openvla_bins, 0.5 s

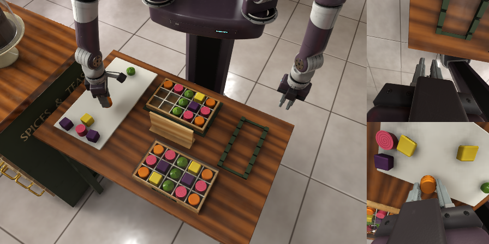R -297 -86 1038, -1 53 85, -13 -84 52, 38. L 380 -68 1012, 0 53 85, -88 -41 25, 16. Base. Camera 939, 0 -52 -85

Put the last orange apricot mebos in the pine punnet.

220 111 138 128 127 126 96 128 128 128 128 128 128 44 128 128 128
